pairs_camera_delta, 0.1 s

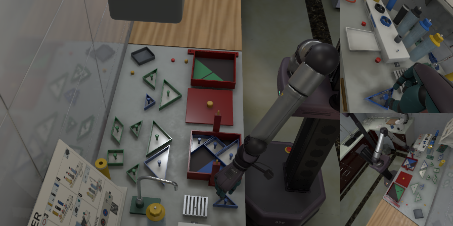R 211 301 1430, 1 65 76, -80 46 -38, 10, tips 15 29 124, 15 65 125, 6 44 74, -10 40 66, -22 39 60. Base. Camera 1363, 0 -65 -76

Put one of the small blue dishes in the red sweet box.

position x=+0 y=+0 z=+0 grip=+1 thumb thumb_x=+0 thumb_y=+0 thumb_z=+0 index index_x=+0 index_y=+1 index_z=+0 middle middle_x=+0 middle_y=+0 middle_z=+0 ring ring_x=+0 ring_y=+1 ring_z=+0 little little_x=+0 little_y=+0 little_z=+0
